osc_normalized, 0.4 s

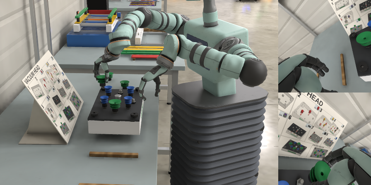R 574 34 212, -1 0 -100, 40 -92 0, 33, tips 12 14 105, 20 60 106, 5 60 105. L 472 290 218, 0 0 -100, -99 -17 0, 43, tips 13 -12 104, 20 -67 105, 5 -67 105. Base. Camera 1004 1497 750, -35 -86 -37, -93 38 0

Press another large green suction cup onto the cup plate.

[0.003, 0.010, -0.128, -0.004, 0.002, 0.018, 0.55, 0.000, 0.000, 0.000, 0.000, 0.000, 0.000, 0.000, 0.000, 0.000, 0.001, -0.003, 0.001, 0.000, 0.000, 0.000, -0.07, 0.000, 0.000, 0.000, 0.000, 0.000, 0.000, 0.000, 0.000, 0.000, 0.000, 0.000, 0.000]
